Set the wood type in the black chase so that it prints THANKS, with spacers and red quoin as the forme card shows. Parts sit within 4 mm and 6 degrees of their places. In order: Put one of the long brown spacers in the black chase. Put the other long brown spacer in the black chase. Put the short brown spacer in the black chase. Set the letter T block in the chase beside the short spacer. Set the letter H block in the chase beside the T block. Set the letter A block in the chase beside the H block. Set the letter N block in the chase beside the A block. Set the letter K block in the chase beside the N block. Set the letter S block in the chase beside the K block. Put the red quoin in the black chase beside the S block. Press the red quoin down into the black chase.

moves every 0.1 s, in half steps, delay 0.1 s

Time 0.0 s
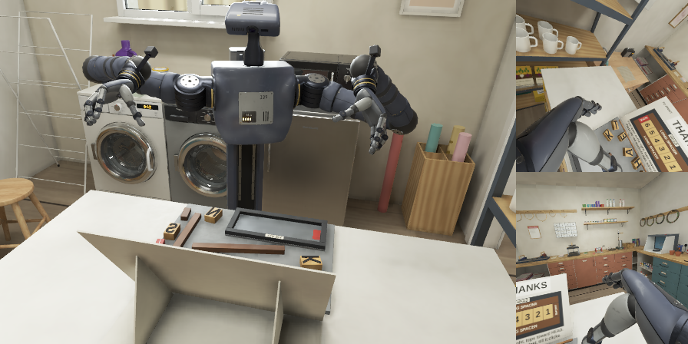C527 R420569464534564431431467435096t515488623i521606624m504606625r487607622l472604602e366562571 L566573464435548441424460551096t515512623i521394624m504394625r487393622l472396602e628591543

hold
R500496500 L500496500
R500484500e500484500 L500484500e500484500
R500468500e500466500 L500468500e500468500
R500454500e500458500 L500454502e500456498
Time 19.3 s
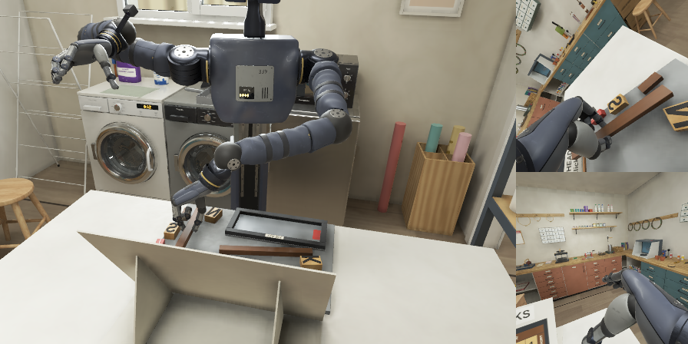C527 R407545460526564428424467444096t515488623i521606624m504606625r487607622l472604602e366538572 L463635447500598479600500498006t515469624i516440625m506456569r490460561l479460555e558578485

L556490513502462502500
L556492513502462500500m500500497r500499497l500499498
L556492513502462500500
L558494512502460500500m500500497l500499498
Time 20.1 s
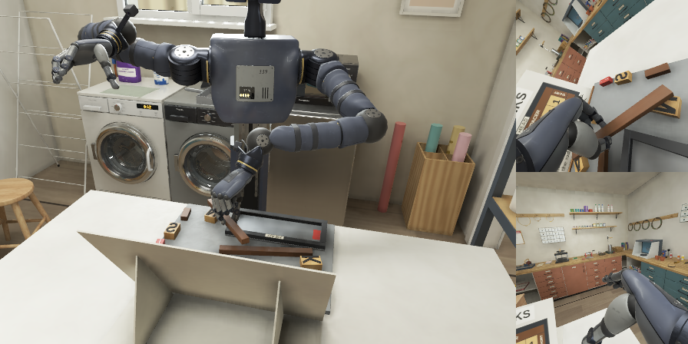C527 R407544460526564428424467444096t515488623i521606624m504606625r487607622l472604602e366538572 L489632452510598483585501553006t515469624i516440625m506456564r490459557l478459551e582578489

L557502510500462500500
L557504510500462500500t503483494r499499499
L558506512502462498500
L558506512502462498500
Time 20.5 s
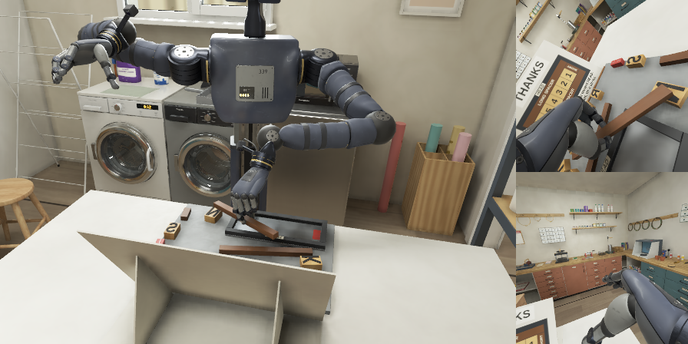C527 R407544460526564428424467444096t515488623i521606624m504606625r487607622l472604602e366537572 L501633455514598486566501575007t516469624i516440625m506455563r490458556l478458551e590580493

L556508513502462500500
L557510510500462500500e524508515
L557512510500462500500
L554514511500464500500
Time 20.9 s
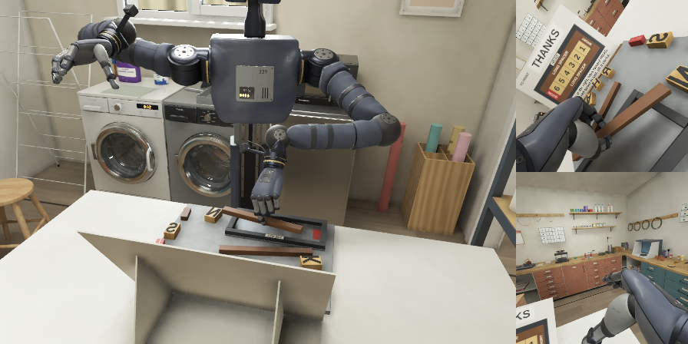C527 R407545460526564428424467444096t515488623i521606624m504606625r487607622l472604602e366538572 L514635457517598491542501591007t516469624i516440625m506455563r489457556l478458551e596583497

L543514509502472500500
L530510506502480498500
L517506503500488498500
L509504502500494500500
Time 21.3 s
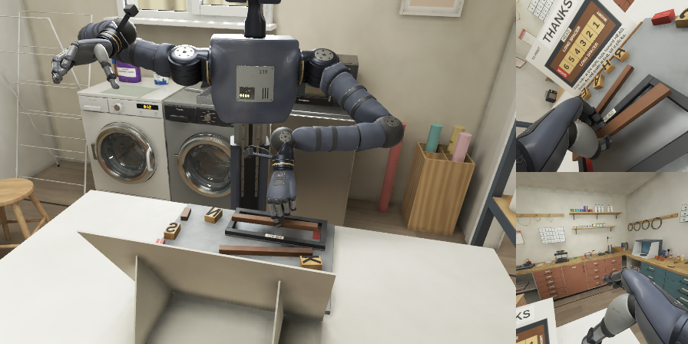C527 R407544460526564428424467444096t515488623i521606624m504606625r487607622l472604602e366538572 L523638459518598495524500597007t516469624i516440625m506455563r489457556l478458551e600586500

hold
hold
hold
L500498500503500503500
L502498500504498507500
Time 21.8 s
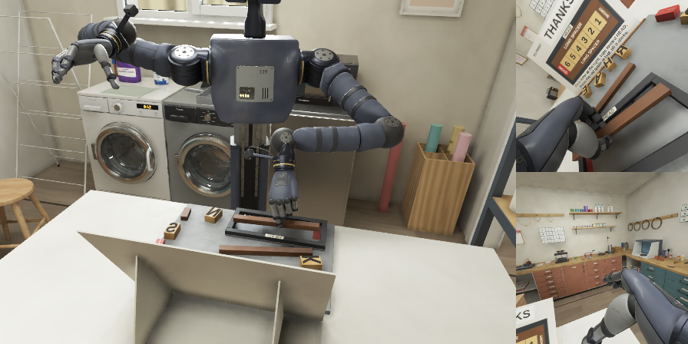C527 R407544460526564428424467444096t515488623i521606624m504606625r487607622l472604602e366538572 L523638460518598496522500598007t516469624i516440625m506455563r489457556l478458551e600586500

L504500499504498509500
L504502501504498509500
L504510499504498507500
L502518500502500508500
